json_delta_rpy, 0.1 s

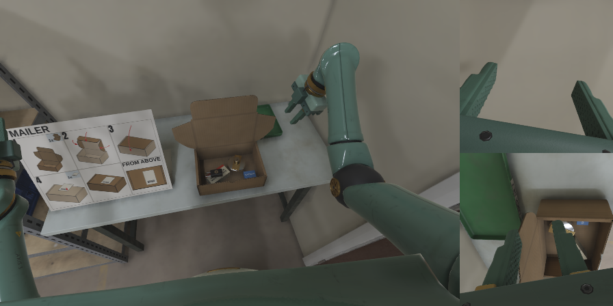R 561 -254 239, 18 24 -96, -96 -19 -22, 34. L 467 477 401, 89 26 37, -29 -31 90, 81. Base. Camera 103 -8 693, 58 -6 -81, -10 -100 0

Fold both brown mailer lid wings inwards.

{"right": {"position": {"x": 7.8, "y": 12.4, "z": 4.3}, "rotation": {"roll": -1.0, "pitch": 2.9, "yaw": -2.0}}, "left": {"position": {"x": 16.1, "y": -4.2, "z": -2.4}, "rotation": {"roll": -3.9, "pitch": 1.1, "yaw": -0.2}, "grip": 0.72}}
